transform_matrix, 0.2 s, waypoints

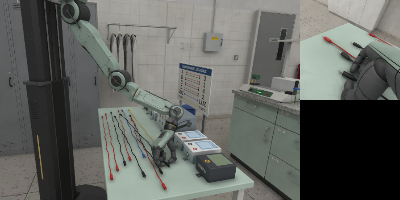R 609 -188 -2, 25 -26 -93, -72 -69 0, 11, tips 22 35 128, 23 78 131, 8 52 89, -13 48 80. Base. Camera 680 -1023 528, -18 95 -25, 98 20 3
matrix: 0.641 -0.724 0.253 0.609 -0.676 -0.690 -0.261 -0.188 0.364 -0.004 -0.932 -0.002; gripper: 0.011; thumb: 0.022 0.035 0.128; index: 0.023 0.078 0.131; middle: 0.008 0.052 0.089; ring: -0.013 0.048 0.080
base: 0.000 0.000 0.000

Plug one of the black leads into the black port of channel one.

matrix: 0.642 -0.724 0.252 0.609 -0.676 -0.690 -0.260 -0.187 0.362 -0.003 -0.932 -0.004; gripper: 0.006; thumb: 0.022 0.039 0.129; index: 0.023 0.074 0.131; middle: 0.007 0.052 0.089; ring: -0.013 0.048 0.079
